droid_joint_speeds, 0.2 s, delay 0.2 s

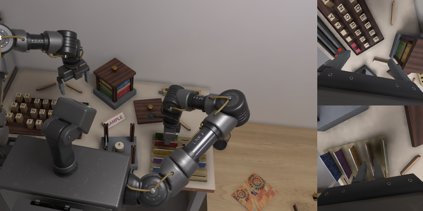R joints 117 38 -126 122 -64 9 -107, 451 -281 55, 0 0 -100, 100 10 0, 20. L joints 133 12 -130 96 -57 39 -138, 540 150 201, 0 0 -100, 78 -62 0, 110. Torso joints 720. Base. Camera -410 -260 1266, 65 3 -76, 15 -98 10

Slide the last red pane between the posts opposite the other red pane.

[-0.06, -0.01, -0.01, -0.01, 0.02, -0.05, 0.00, 0.82, 0.00, 0.00, 0.00, 0.01, 0.00, 0.00, 0.00, 0.00, 0.000, 0.000, 0.000, 0.00]
